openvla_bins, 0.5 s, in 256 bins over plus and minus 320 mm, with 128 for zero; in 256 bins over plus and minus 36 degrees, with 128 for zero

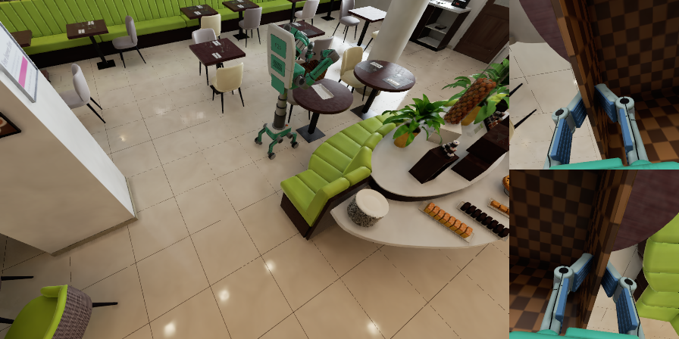R 783 -1182 2571, -2 62 79, 54 67 -51, 6. L 661 -1337 2688, -3 61 79, 53 68 -50, 6. Base. Camera 2427, 2 -61 -79

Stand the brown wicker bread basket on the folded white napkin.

128 128 128 128 128 128 1 128 128 128 128 128 128 0 154 126 121
